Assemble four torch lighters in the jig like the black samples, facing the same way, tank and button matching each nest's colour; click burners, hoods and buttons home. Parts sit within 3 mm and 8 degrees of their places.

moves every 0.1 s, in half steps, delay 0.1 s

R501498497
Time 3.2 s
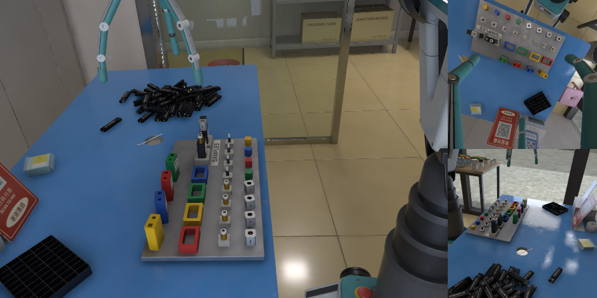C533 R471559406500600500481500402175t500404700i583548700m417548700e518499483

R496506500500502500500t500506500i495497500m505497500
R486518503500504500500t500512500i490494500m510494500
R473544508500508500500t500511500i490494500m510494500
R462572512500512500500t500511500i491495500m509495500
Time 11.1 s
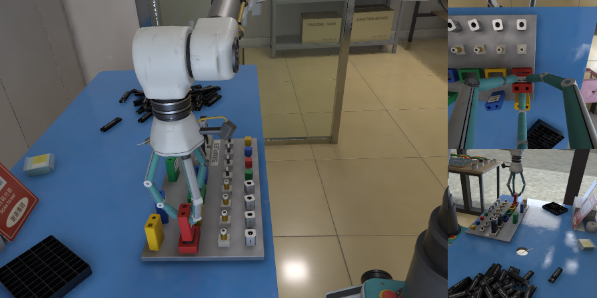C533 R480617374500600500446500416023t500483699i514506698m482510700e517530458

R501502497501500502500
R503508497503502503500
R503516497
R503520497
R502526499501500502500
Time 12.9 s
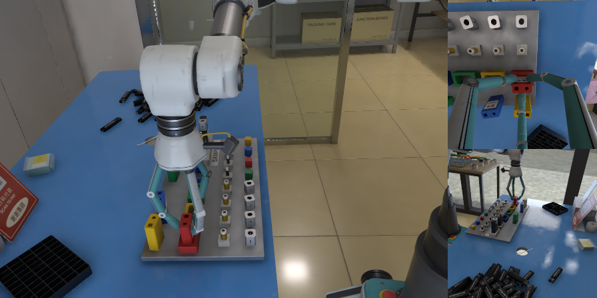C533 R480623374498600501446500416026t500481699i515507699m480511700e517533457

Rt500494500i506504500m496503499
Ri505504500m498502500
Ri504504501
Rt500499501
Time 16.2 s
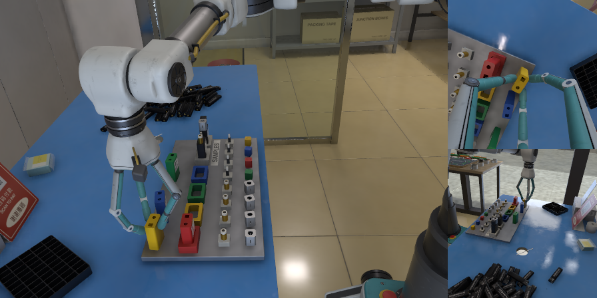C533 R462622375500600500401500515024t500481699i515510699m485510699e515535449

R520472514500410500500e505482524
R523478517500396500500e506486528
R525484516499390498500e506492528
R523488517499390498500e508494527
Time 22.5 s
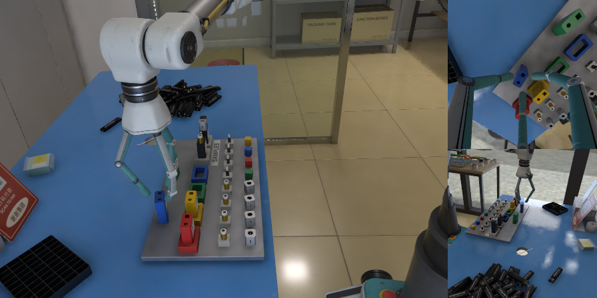C533 R465617393500600500599500514040t500474700i523513699m478514699e520530465

R502530499
R501528497
R501518497
hold
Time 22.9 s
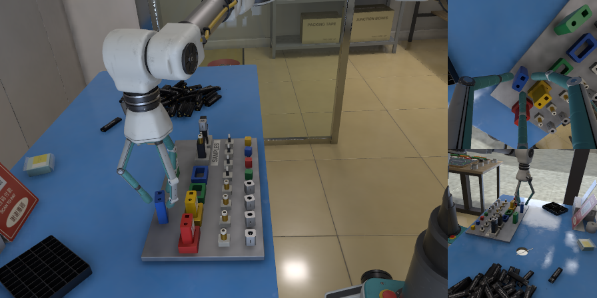C533 R465622393500600500599500514040t500474700i523513699m478514699e520533465

hold
Rt500503500i498499500m501498500
Rt500509500i493496500m506496500
Rt500512500i490494500m510494500
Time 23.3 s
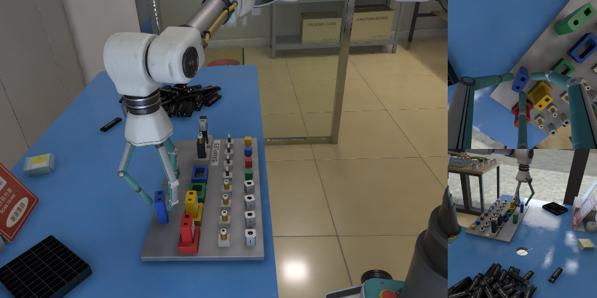C533 R465623393500600500599500514037t500476700i521513699m478513699e520534465

Rt500512500i490494500m510494500
Rt500503499i499498499m501498499
Rt500505497i497496497m502496497
R502496499
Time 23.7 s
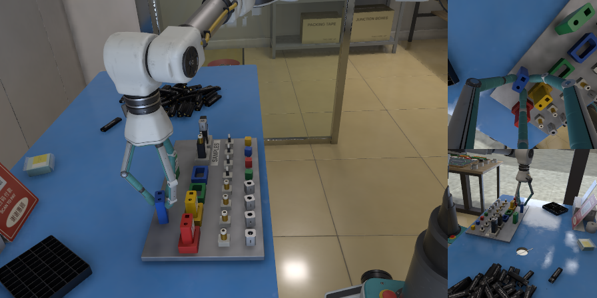C533 R465623393500600500599500514025t500481700i515511700m484511700e520534465

R507486506500502500500i498495499m502496499
R511474517500504500500i497497499m503497499
R525468544500508500500
R540470573500510500500e534478575
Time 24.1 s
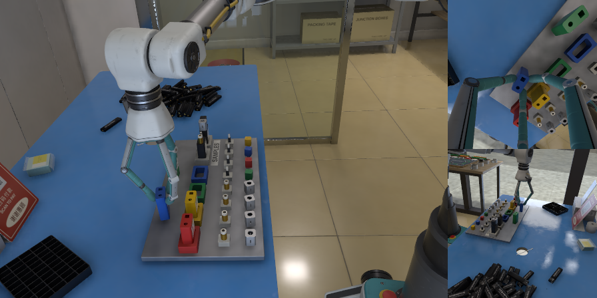C533 R465621394500600499599500513024t500481699i515510699m485511698e520533466

R553476596502514499500
R559480608502518499500
R561484612500520500500
R559488606499518498500
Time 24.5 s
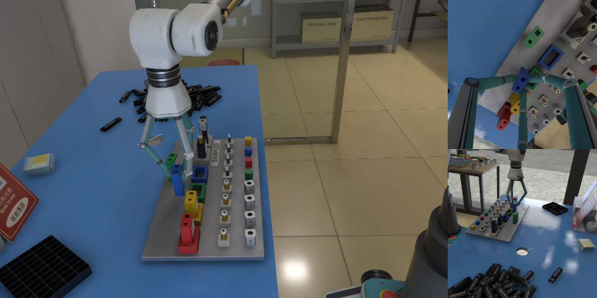C533 R473617410499600500600501505024t500481699i515511699m485511698e527529480

R550494588499514498500e558494576
R539502564
R525504538502506499500
hold
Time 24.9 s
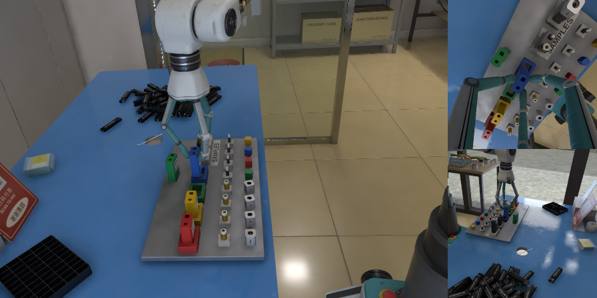C533 R481617424500600499600500497024t500481699i515511699m485511698e537529494

R504500505
hold
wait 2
R501502497
R499506498500498500500
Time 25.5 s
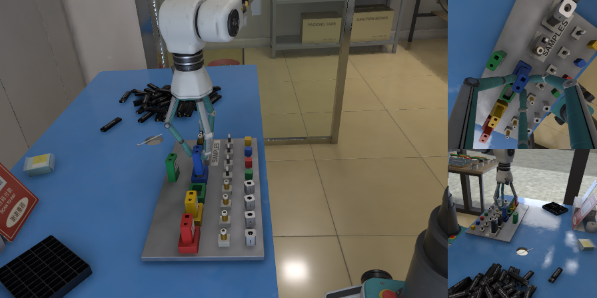C533 R482617425500600500600500496024t500481699i515511699m485511698e539529496

R499512498
R499518498
R501524497
R501528497
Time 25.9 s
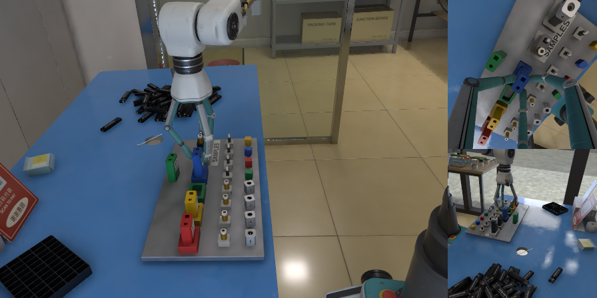C533 R482619425500600500600500497024t500481699i515511699m485511698e538530496

R501520497
hold
hold
hold
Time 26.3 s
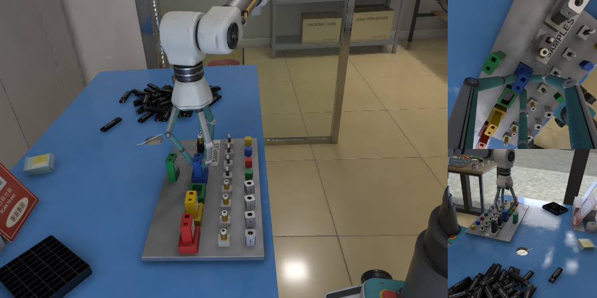C533 R481623425500600500600500497024t500481699i515511699m485511698e538532495

Rt500504499i498497499m502497499
R502498499t500501500i499499500m501499500
Rt500499500i501500500m499500500
Rt500499500i501501500m499501500
Rt500498500i502501500m498501500
Rt500498500i503501500m497501500
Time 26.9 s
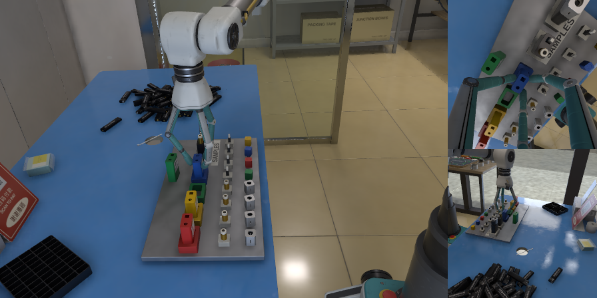C533 R481623425500600500600500497027t500480700i515511699m484511699e538532496

Rt500495500i505502500m495502500
Ri505501500
Rt500497500m497501501
hold
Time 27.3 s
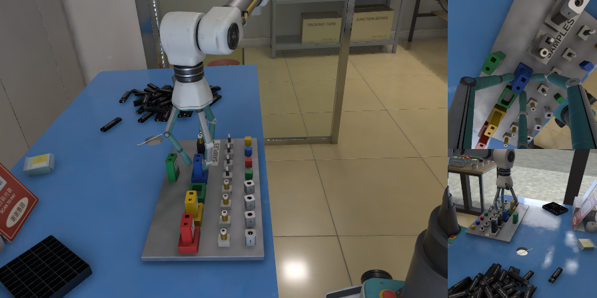C533 R481623425500600500600500497037t500475700i520513699m479513699e538532496

R501494497i501500501
R497478499500502500500
R487460499500504500500i501500500
R458456503500510500500
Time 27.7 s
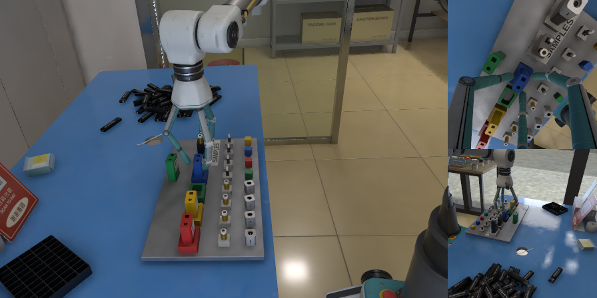C533 R481621425500600500600500496039t500474700i523513700m478514700e538532496

R429464505500516500500
R419482507500518500500e470492464
R426496506500516500500
R452502503
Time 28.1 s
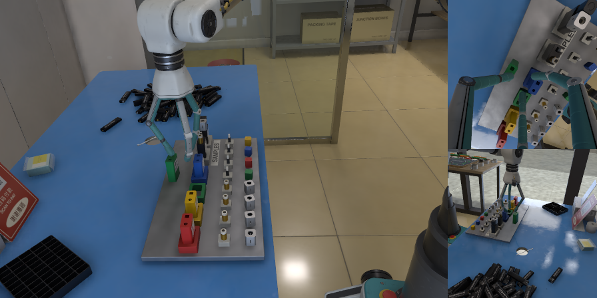C533 R472617426500600499599500490040t500474700i523513699m478514700e535529492

R475502503
hold
hold
hold
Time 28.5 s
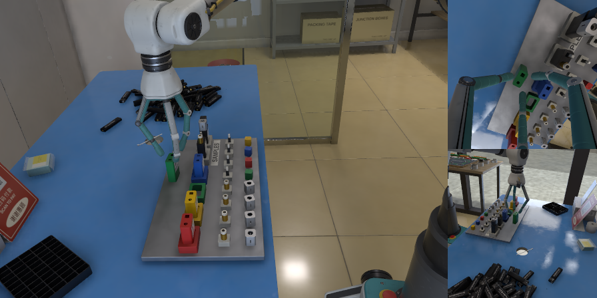C533 R466617427500600499599500485040t500474700i523513699m478514700e533529489

hold
R501510497
R501522497
R501530497
R501528497
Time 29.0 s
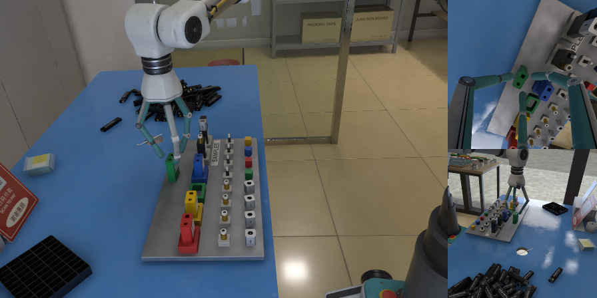C533 R466620427500600499599500485040t500474700i523513699m478514700e533530489

R501518497
hold
hold
Rt500503500i498499500m502498500
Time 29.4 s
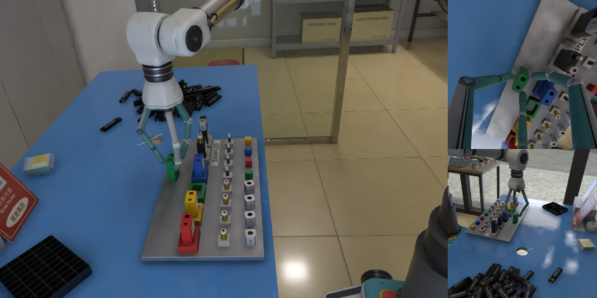C533 R466623427500600499599500485040t500474700i523513699m478514700e533532489

Rt500509500i493496500m507495500
Rt500512500i490494500m510493500
Rt500512500i490494500m511494500
Rt500503499i499499499m502498499
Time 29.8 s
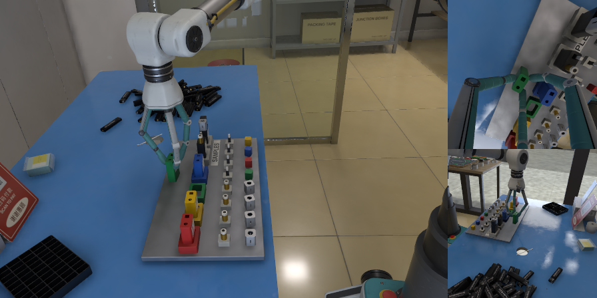C533 R466623427500600499599500485027t500481700i517511700m483510700e533532489

Rt500506497i496496497m504495497
R503496497i497495497m503494497
R508484493
R513472484500498500500i498495499
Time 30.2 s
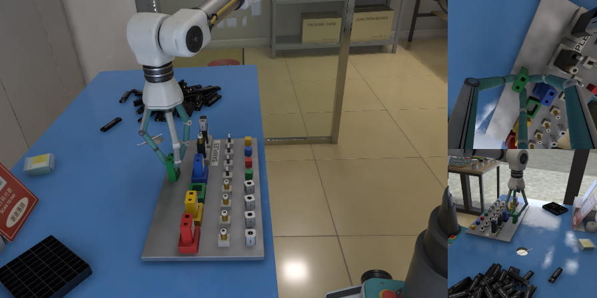C533 R466623427500600499599500485023t500481700i515510699m486510699e533532489

R531466463500494500500
R550466439500490500500
R564472421502486499500e491484486
R569478415502486499500e487486481
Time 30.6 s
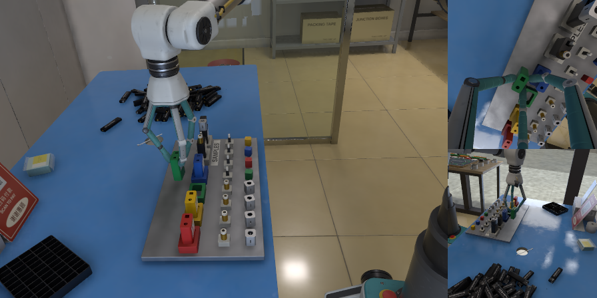C533 R471618421500600499599500489023t500481700i515510699m486510699e532530489

R561490424500488500500i499496499m501495499e487492481
R547498442500490500500
R530502465
hold
